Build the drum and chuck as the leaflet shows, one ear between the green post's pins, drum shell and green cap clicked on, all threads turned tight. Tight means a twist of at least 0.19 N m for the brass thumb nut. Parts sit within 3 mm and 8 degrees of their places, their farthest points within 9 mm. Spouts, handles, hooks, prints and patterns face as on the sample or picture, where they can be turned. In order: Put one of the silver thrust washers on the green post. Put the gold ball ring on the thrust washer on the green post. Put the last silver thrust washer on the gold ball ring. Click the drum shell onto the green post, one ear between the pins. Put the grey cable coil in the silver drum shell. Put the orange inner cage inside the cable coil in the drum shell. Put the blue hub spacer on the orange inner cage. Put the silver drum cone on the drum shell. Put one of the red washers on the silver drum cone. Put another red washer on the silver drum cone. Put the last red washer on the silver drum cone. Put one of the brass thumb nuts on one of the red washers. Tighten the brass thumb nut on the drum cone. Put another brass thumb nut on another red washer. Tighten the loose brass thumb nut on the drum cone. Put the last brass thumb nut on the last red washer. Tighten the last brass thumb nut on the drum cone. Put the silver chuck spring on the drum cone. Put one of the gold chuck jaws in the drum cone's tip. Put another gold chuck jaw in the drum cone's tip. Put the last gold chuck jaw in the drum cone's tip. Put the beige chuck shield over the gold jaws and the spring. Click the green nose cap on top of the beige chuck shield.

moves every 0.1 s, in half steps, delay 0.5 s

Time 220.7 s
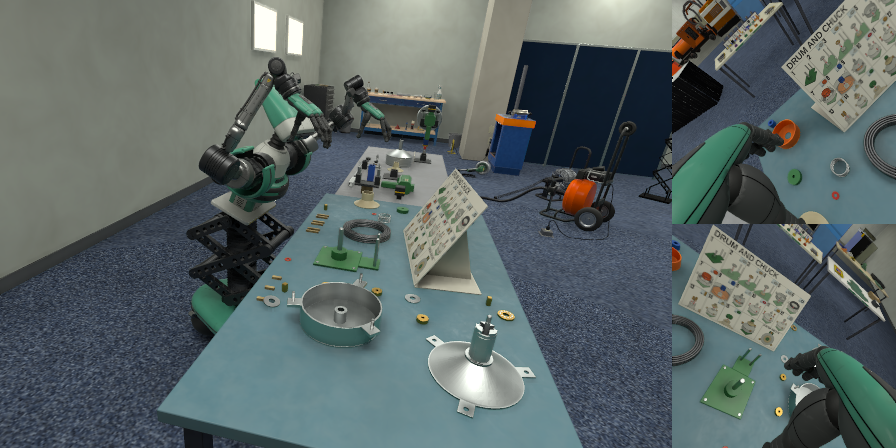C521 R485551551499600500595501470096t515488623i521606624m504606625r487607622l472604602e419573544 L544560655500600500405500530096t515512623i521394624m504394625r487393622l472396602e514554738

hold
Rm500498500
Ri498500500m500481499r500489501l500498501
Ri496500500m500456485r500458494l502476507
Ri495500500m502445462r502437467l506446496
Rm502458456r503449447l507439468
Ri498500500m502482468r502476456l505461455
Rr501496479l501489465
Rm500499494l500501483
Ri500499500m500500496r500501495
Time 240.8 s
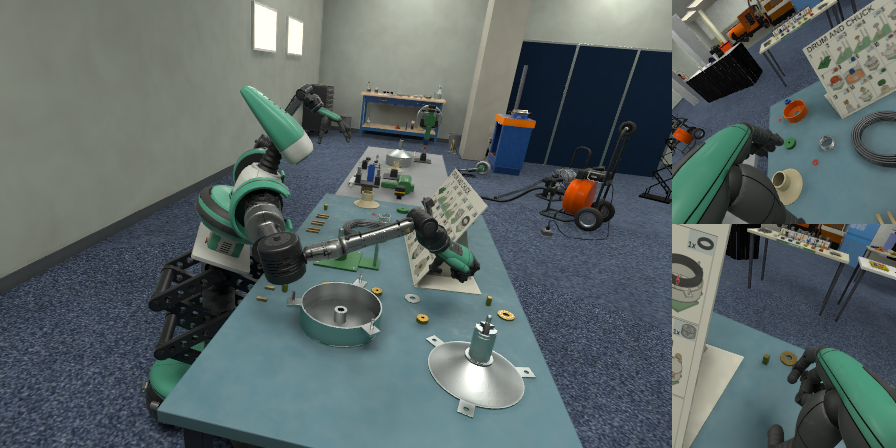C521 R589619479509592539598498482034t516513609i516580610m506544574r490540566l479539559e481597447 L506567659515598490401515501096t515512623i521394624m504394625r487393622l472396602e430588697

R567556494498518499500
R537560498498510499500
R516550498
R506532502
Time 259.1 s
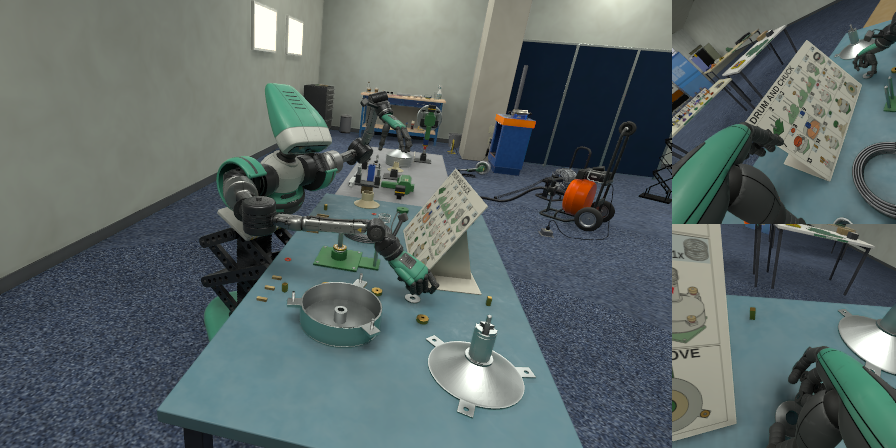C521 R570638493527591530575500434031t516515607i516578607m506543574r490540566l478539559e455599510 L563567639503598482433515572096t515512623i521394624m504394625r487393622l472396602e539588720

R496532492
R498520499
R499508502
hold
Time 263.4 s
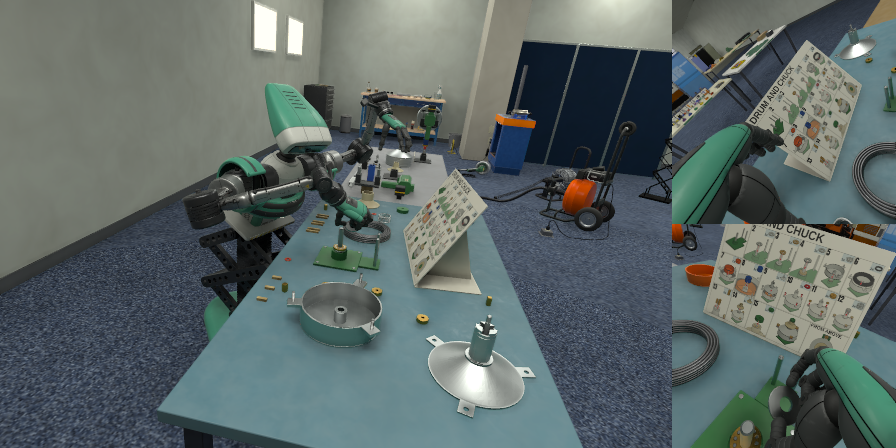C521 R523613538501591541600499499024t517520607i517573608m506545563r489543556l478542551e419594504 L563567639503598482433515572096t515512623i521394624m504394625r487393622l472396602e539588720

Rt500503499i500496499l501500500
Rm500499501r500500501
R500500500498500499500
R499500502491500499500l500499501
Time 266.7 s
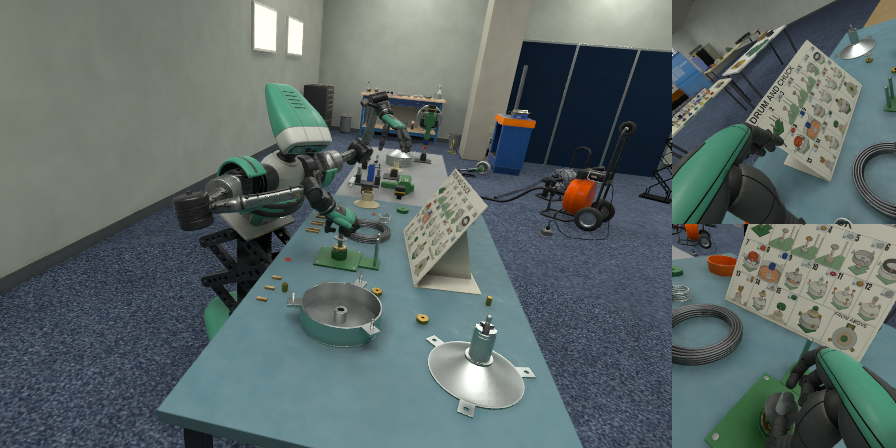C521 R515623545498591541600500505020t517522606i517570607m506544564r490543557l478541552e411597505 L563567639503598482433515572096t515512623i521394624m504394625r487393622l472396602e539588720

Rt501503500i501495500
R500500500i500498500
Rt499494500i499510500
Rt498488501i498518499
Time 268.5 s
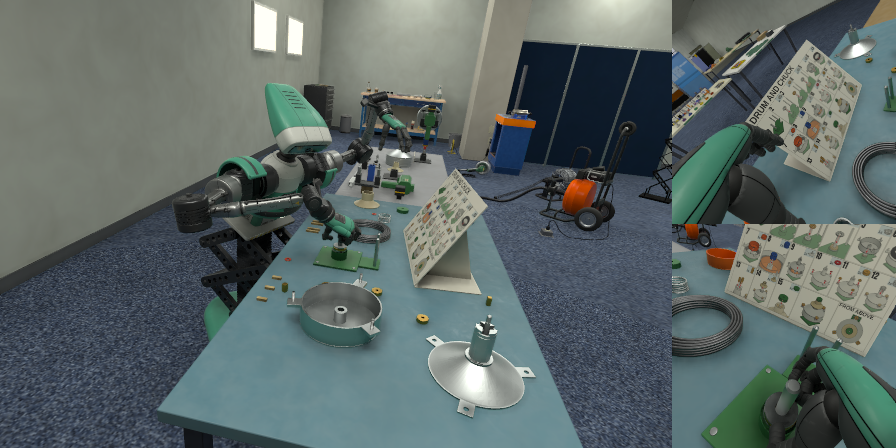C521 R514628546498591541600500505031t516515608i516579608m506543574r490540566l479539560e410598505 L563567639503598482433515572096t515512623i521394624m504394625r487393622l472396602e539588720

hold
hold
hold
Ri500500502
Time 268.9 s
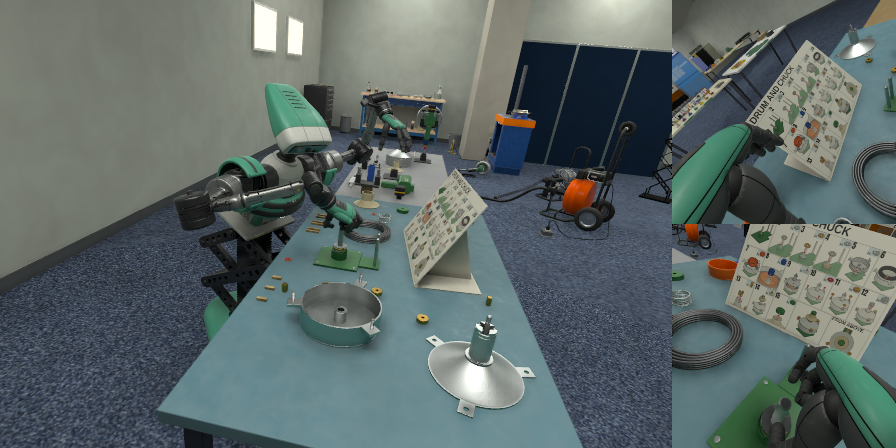C521 R514617546498591540600500505031t516515608i516579608m506543574r490540566l479539560e412596505 L563567639503598482433515572096t515512623i521394624m504394625r487393622l472396602e539588720

Rt501496507i500506510m499501511
Rt502487515i502517516m498514535
Rt498478515i504523513m499537547
Rt498478508i507518506m501558537
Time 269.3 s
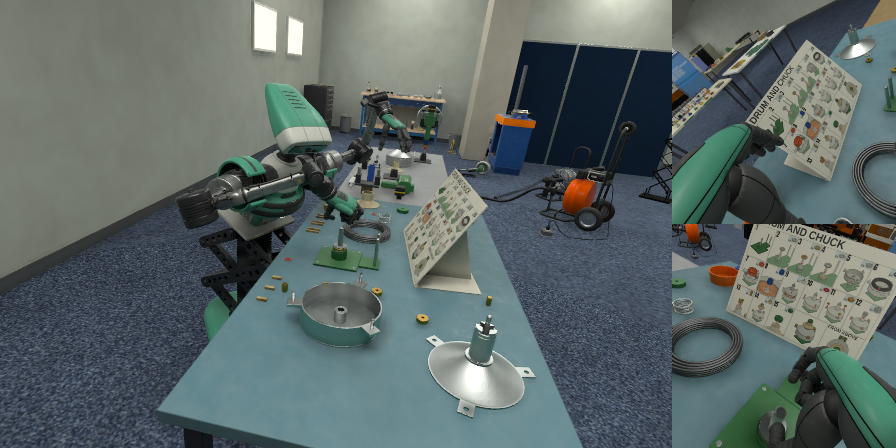C521 R514612546498591540600500505031t516515608i516579608m506543574r490540566l479539560e414595505 L563567639503598482433515572096t515512623i521394624m504394625r487393622l472396602e539588720

Rt499486501i506508501m502549516
Rt500493499i504502500m502529502
hold
hold
R498500484t500502501i500497501m500496500
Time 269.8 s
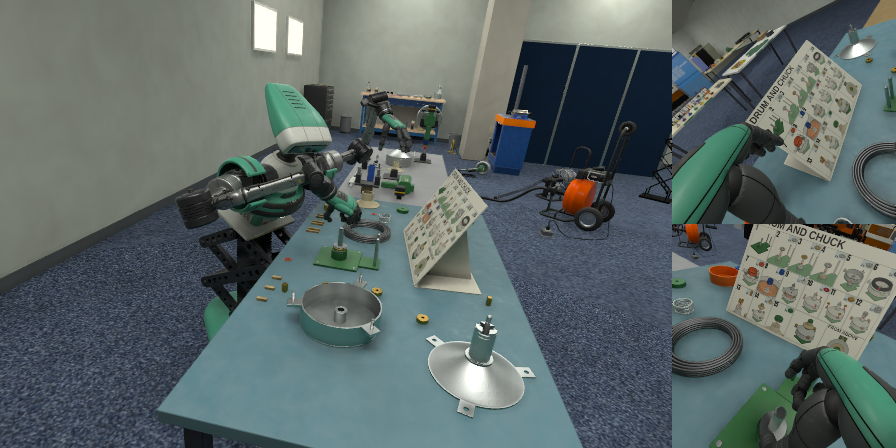C521 R514612546498591540600500505059t517503622i517597624m505556609r490540566l479539560e414595505 L563567639503598482433515572096t515512623i521394624m504394625r487393622l472396602e539588720

R497500464499502502500t500508501i500492501m500490500
R498500438496508502500t500511501i500489501m500487500
R499500415491512503500t500514501i500489500m500487500
R499502401487516506500i500490499m500488500e492492502
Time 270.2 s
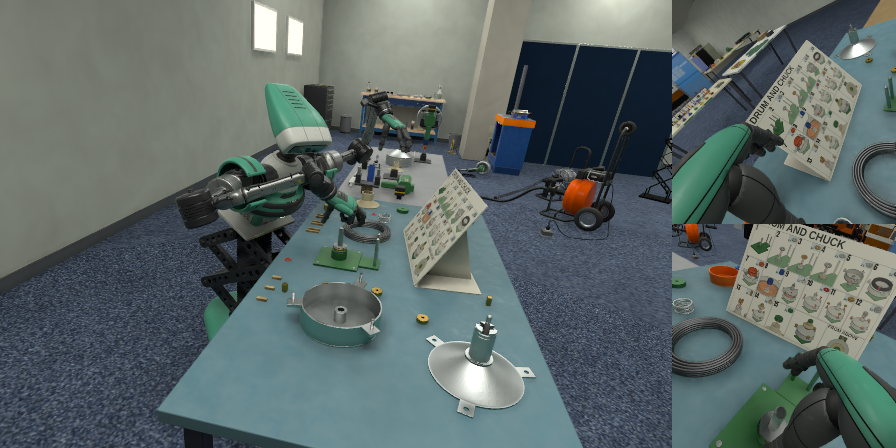C521 R514612546498591540600500505096t515488623i523605624m507605625r490540566l479539560e414595505 L563567639503598482433515572096t515512623i521394624m504394625r487393622l472396602e539588720

R500502396486518507500i500490500m500488500
R499500393484520506500t500503498i500489500m500488500
R499502393485520504500t500508499i500489500m500495500
R499502393483520503500t500511500i500496500m500495500
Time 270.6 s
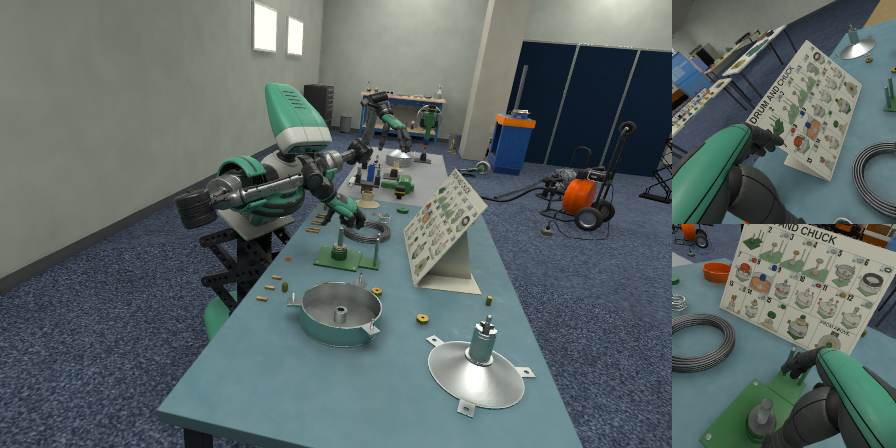C521 R514612538498592539600501503089t515493624i523597626m507596625r490540566l479539560e412595505 L563567639503598482433515572096t515512623i521394624m504394625r487393622l472396602e539588720

R499502393482520505500t500501500m500499500
R501502395482520505500t500510500i500494500m500492499r500500499l500500499
R501502395482520502500t500501500i500497500m500499500r501500500l501500500e513492499
R500504396482520502500t500505500e516490498
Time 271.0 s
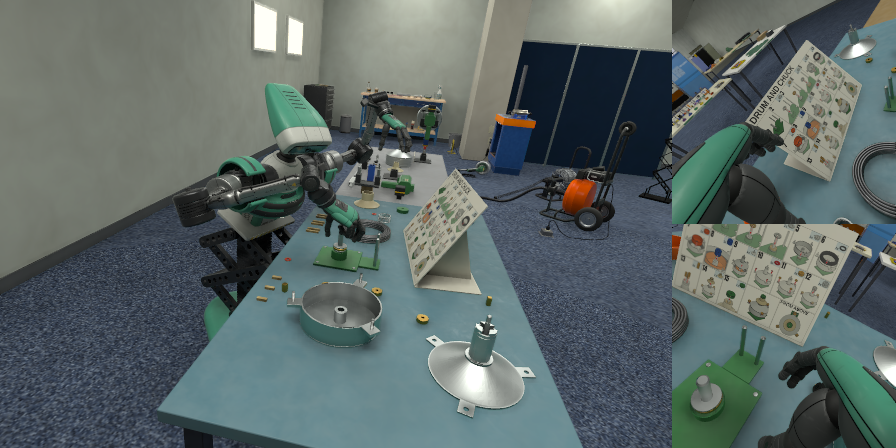C521 R514612519498595532600504492066t515504625i523586625m507583625r490540566l479539560e412594505 L563567639503598482433515572096t515512623i521394624m504394625r487393622l472396602e539588720

R498508395482520502500r500500501
R499520398482520502500
R500530406481516499500
R500544432486512500500
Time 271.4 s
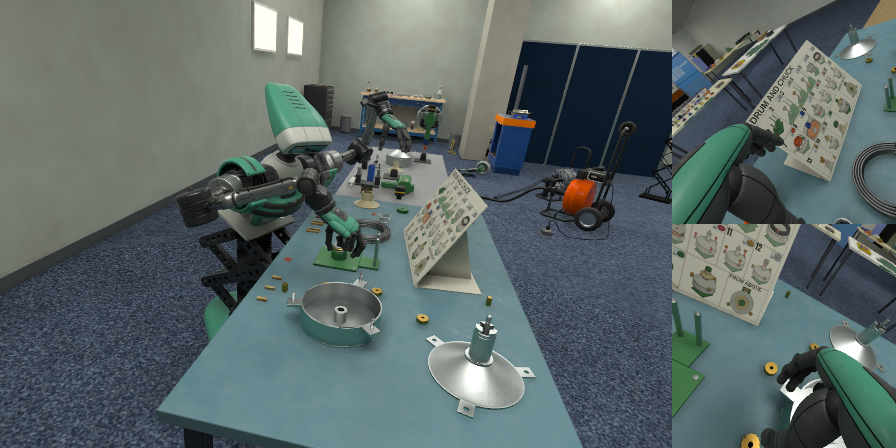C521 R514613492499598519597506475051t515512625i523578626m506576625r490540566l478539560e414594505 L563567639503598482433515572096t515512623i521394624m504394625r487393622l472396602e539588720

R501554460491508499500
R501548484
R499534497
R499516502
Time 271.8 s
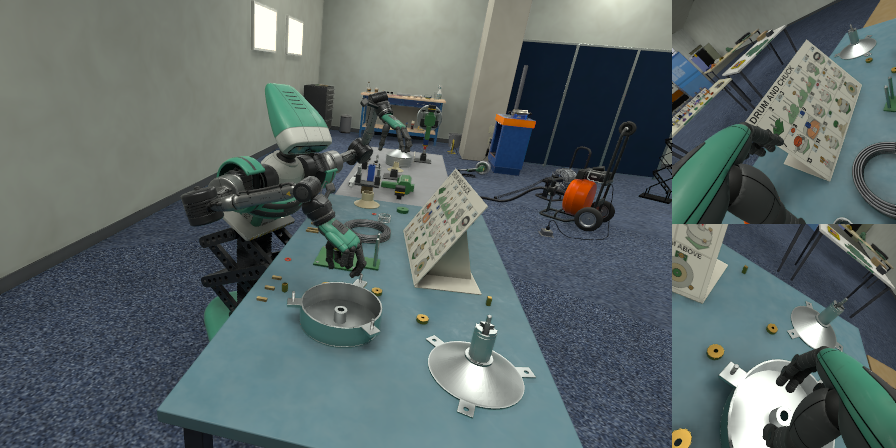C521 R514614472499600509592504462045t515516625i523576626m506576625r490540566l479539560e418593504 L563567639503598482433515572096t515512623i521394624m504394625r487393622l472396602e539588720

hold
hold
R503512499
R506528499
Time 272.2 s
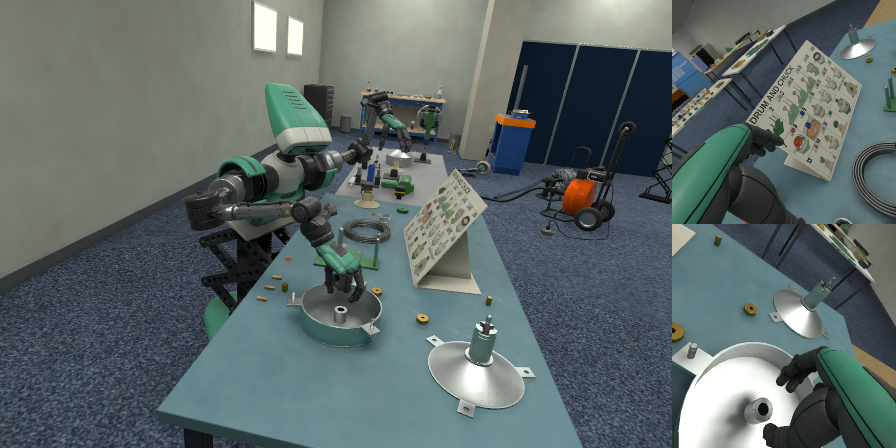C521 R514624458500600500589500454045t515517625i523576626m506576625r490540566l479539560e418596504 L563567639503598482433515572096t515512623i521394624m504394625r487393622l472396602e539588720

R506544499500498500500
R503550499e497506501
R500544500
R500526500t500503500i500497500m500498500
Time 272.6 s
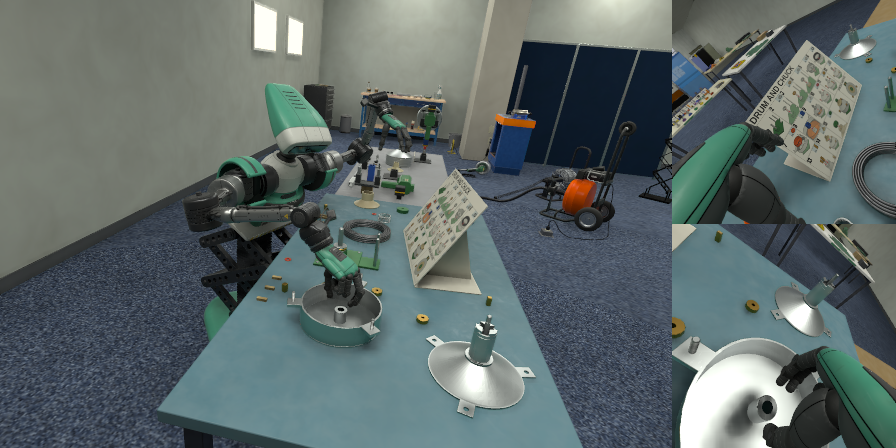C521 R514627458500600500589500454045t515517625i523576626m506576625r490540566l479539560e418596504 L563567639503598482433515572096t515512623i521394624m504394625r487393622l472396602e539588720

R500516500t500505500i500495500m500495500
R500506500t500505500i500495500
Rt500505500i500495500m500495500
Rt500505500i500495500m500495500
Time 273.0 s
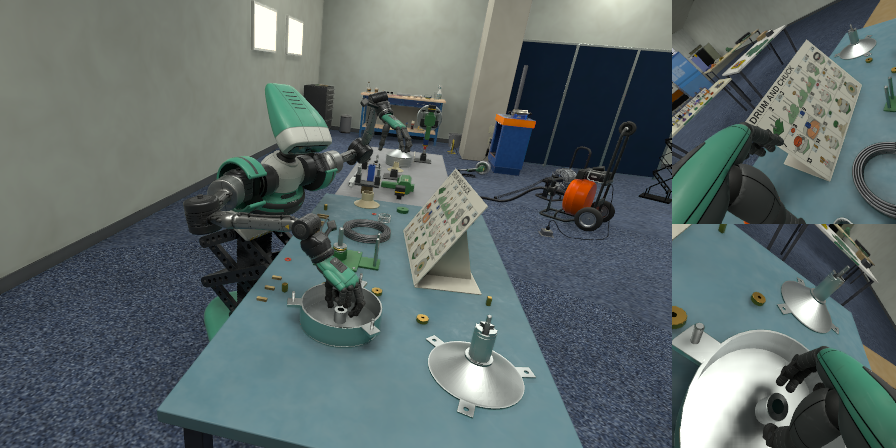C521 R515636458500600500589500455045t515517625i523576626m506576625r490540566l479539560e418598504 L563567639503598482433515572096t515512623i521394624m504394625r487393622l472396602e539588720

Rt500505500i500495500m500495500
Rt500502500i500495500m500495500
Rt500499500i500494500m500495500
Ri500499500m500495500
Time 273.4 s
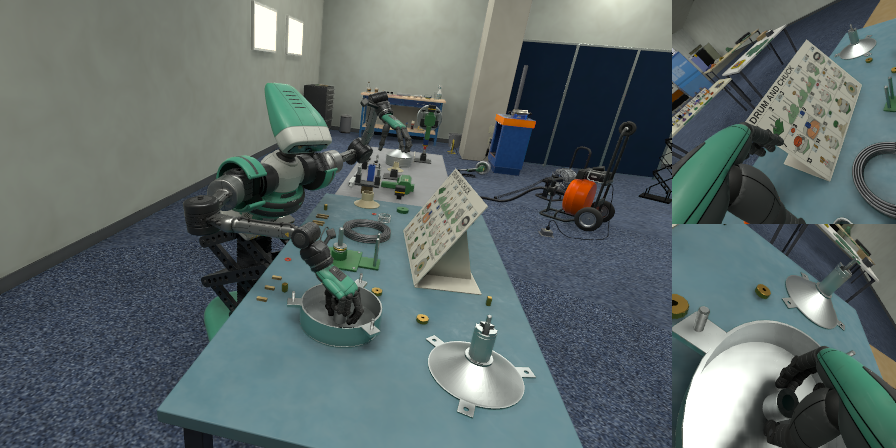C521 R515640458500600500589500455037t515521625i523572626m506572625r490540566l479539560e417599504 L563567639503598482433515572096t515512623i521394624m504394625r487393622l472396602e539588721

Rt500509498i500497499m500498499r500500499
Rt502523494i499492497m499494497r500500497l500500498
Rt503532489i498487495m499489494l500500497
Rt503530490i498487496r500500497
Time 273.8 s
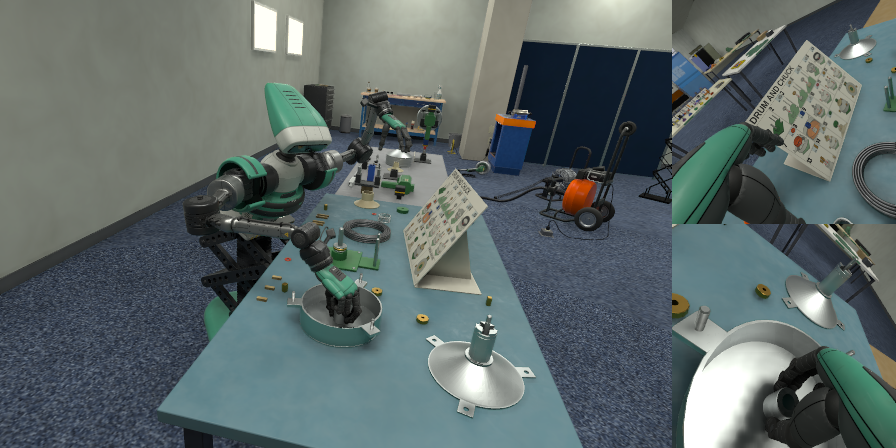C521 R515640458500600500589500455028t515524625i523566626m506567625r490540566l479539560e417599504 L563567639503598482433515572096t515512623i521394624m504394625r487393622l472396602e539588721

R502496501t503530490i498485495m500488495r500500497l501500497
R502484501t503531489i498484495m500487495r500500497
R500466500t503532487i498483494r500500497l501501498
R501434503m499486494r500500497l500500498
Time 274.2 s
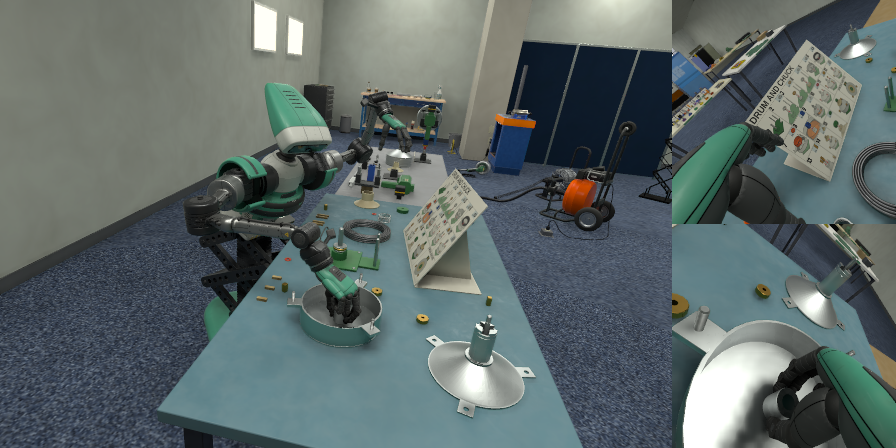C521 R515640458500600500589500455024t515526624i524565625m506564625r490540565l479539559e417599504 L563567639503598482433515572096t515512623i521394624m504394625r487393622l472396602e539588721

R500404507498498499500l500500498
R499384519498490499500t504531488i496482494r500501497l500500498
R498386532500482500500
R499402552500476500500
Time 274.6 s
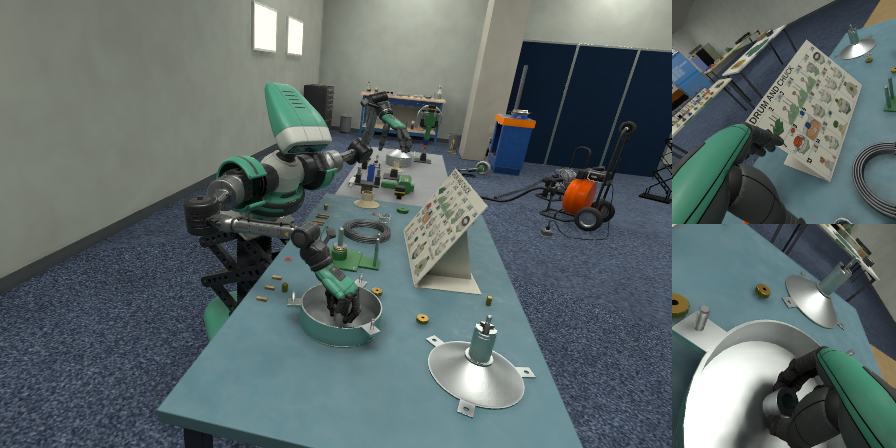C521 R514640458500600500589501455023t515527624i524565626m506564625r490540561l479539555e417599504 L563567639503598482433515573096t515512623i521394624m504394625r487393622l472396602e539588721

R500422572500474500500i497481493r499501499l500501499e493478503
R500442589500474500500e486484503
R498460600500474500500e481492504
R499474605500474500500t504530488r500501499l500501499e482500502
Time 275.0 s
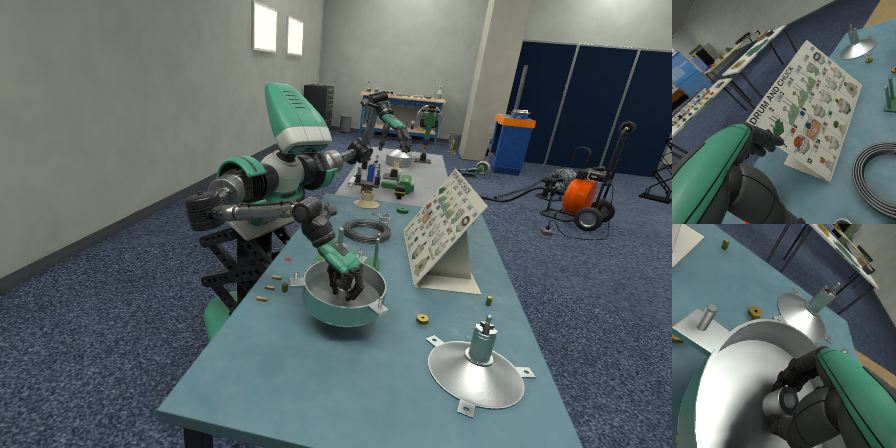C521 R515624459500600500591500458022t514528624i525565626m505565625r490540558l479539553e419595504 L563567639503598482433515572096t515512623i521394624m504394625r487393622l472396602e539588721

R499480605501474498500e484500502
R499490605502472501500e492500502
R499484605502472501500e492498502
R497484609501474498500e494494501
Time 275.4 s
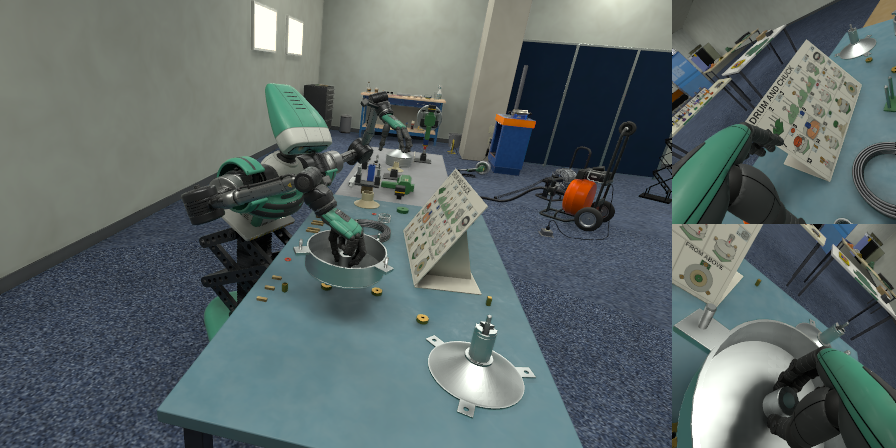C521 R515609473500600499597500475022t515528624i523566626m505564625r490541557l479540552e418591504 L563567639503598482433515573096t515512623i521394624m504394625r487393622l472396602e539588720

R500490608500474500500
R502486605500474500500
R501488607503474499500
R499490605503476499500
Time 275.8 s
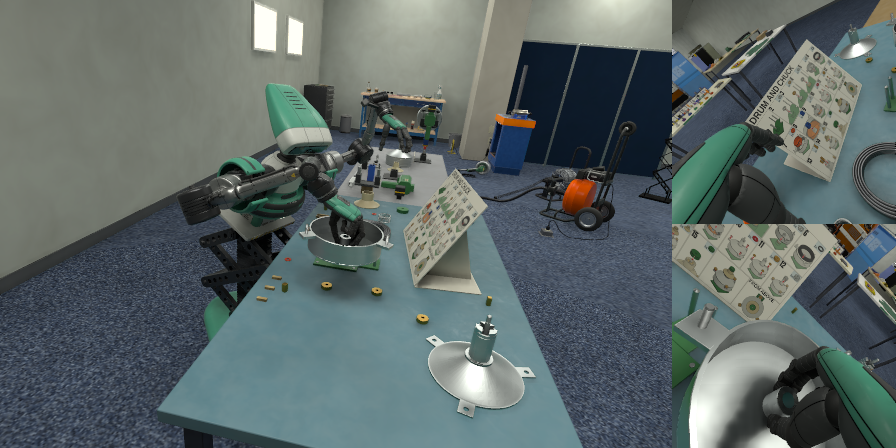C521 R515606498500600499600500498022t515528624i523566626m505564625r490542556l478541551e415591505 L564567639503598482433515573096t515512623i521394624m504394625r487393622l472396602e539588720

R500492601500478500500
R498498585500484500500
R499504567e513496499
R498510539503498499500e504496501
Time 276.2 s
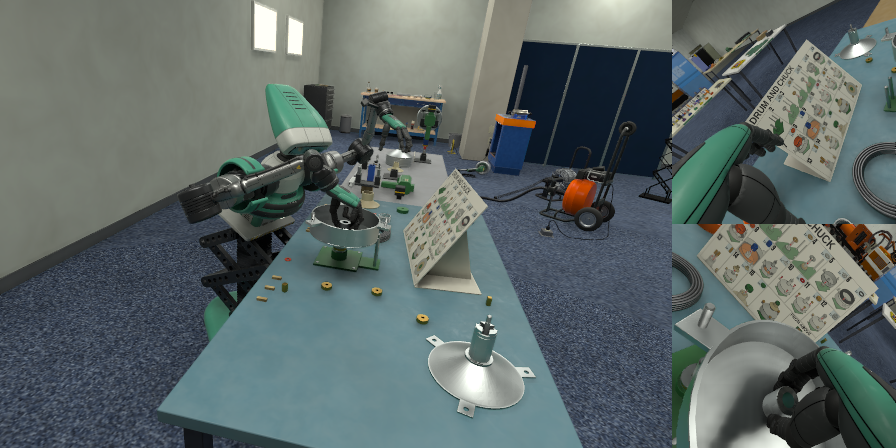C521 R515605521500600499599500517022t515528624i523566626m505564625r490542556l478541551e415590505 L563567639503598482433515573096t515512623i521394624m504394625r487393622l472396602e539588720

R498512518e497498501
R499506504
R500496500500500500500t502530488i498480493m501486493r500501500
hold
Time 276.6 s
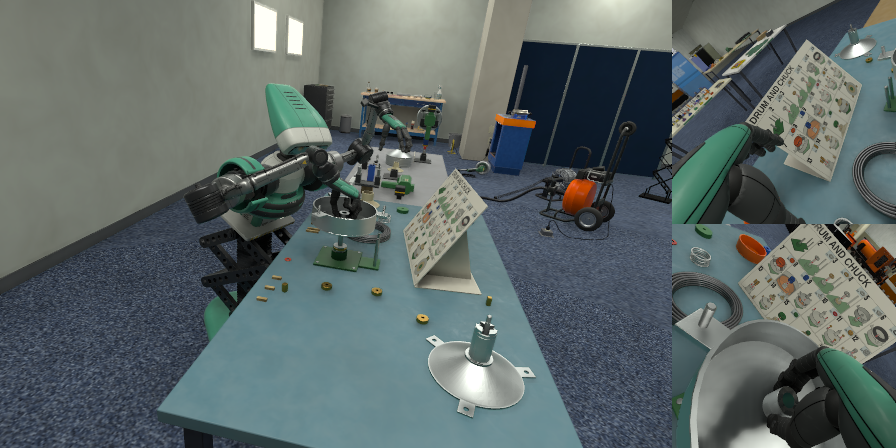C521 R515606539500600499595500530022t515528624i523566626m505564625r490542556l478541551e420590504 L563567639503598482433515572096t515512623i521394624m504394625r487393622l472396602e539588720

hold
hold
hold
R499490502
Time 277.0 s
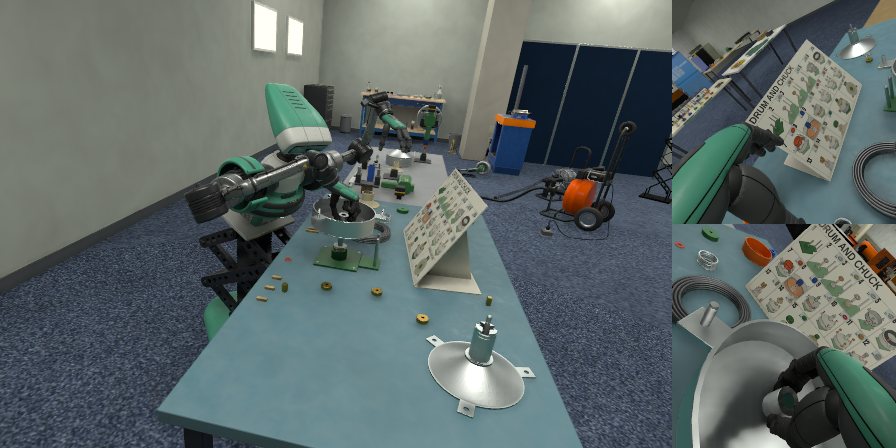C521 R515610545500600500595500531022t516528624i523566626m505564625r490542556l478541551e420590504 L563567639503598482433515573096t515512623i521394624m504394625r487393622l472396602e539588720

hold
hold
hold
R496496499498506496500
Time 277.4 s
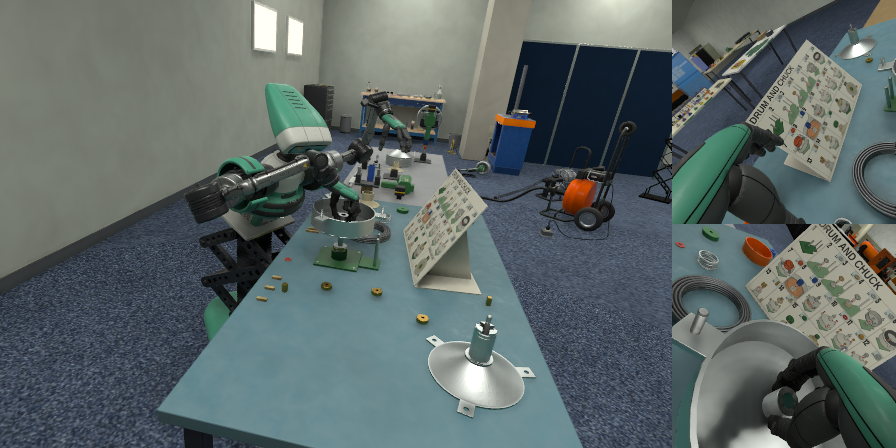C521 R515610545500600500595500531022t514527624i525565626m506564625r490543556l478541551e420590504 L563567639503598482433515572096t515512623i521394624m504394625r487393622l472396602e539588720

R494502501497512493500
R494508501499512494500
R496510502501508496500t505531488
R497508501
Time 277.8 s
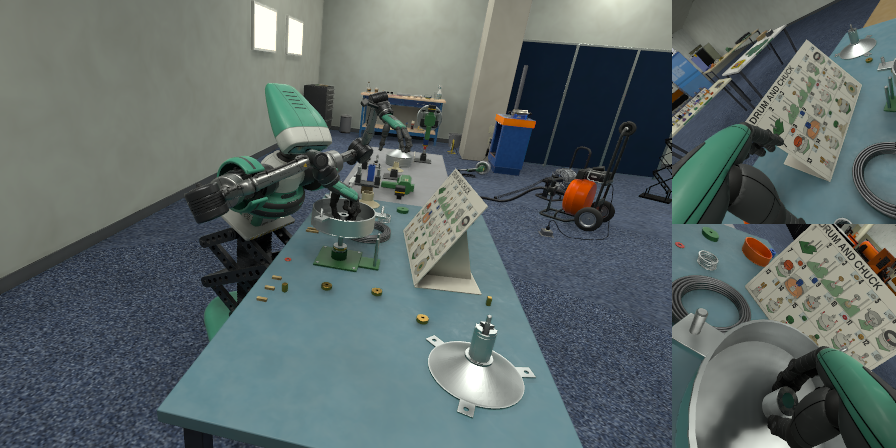C521 R515609545500600500595500531022t514527624i525565626m506564625r490543556l478541551e420590504 L563567639503598482433515572096t515512623i521394624m504394625r487393622l472396602e539588720

R497506501498500499500
hold
hold
hold
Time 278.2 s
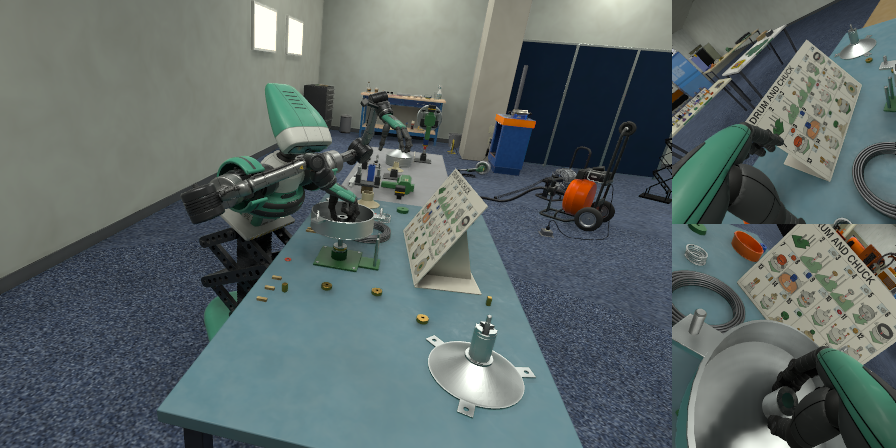C521 R514611544503600499597497525022t514527624i525565626m506564625r490543556l478541551e418590505 L563567639503598482433515573096t515512623i521394624m504394625r487393622l472396602e539588720

R499504502
R499520502
R499536502
R497542501
